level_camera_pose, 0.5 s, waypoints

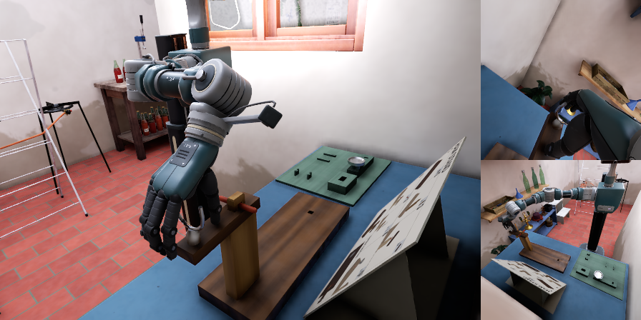R -91 284 362, -2 100 -4, -62 -4 -79, 80, tips 15 -1 125, 21 94 125, 4 94 125, -12 95 121, -28 99 105. Camera 525, -3 42 91, 100 7 0
R477571341498600496438496421080t500500500i500500500m500500500r500500500l500500500

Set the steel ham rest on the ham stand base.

R478554342498600496438496421080l500497502
